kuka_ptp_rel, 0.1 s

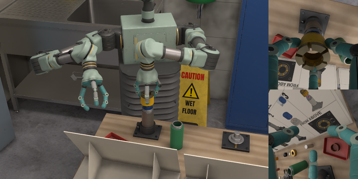R joints 83 61 -58 127 -150 102 19, 545 -279 247, 75 10 -66, -65 -13 -75, 61, tips 0 -38 146, 33 19 146, -33 19 146. L joints 97 4 -74 91 -133 134 150, 444 -54 200, 1 0 -100, -37 93 0, 51, tips 0 32 145, 29 -17 146, -30 -17 146. Torso joints 278. Camera 1808 -210 1151, -83 6 -55, 9 100 -2

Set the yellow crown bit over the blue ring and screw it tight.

R: GRIP(61.2)
L: PTP_REL {A1 -0.32, A2 0.09, A3 0.10, A4 0.11, A5 -0.01, A6 -0.14, A7 0.09}
L: GRIP(36.5)
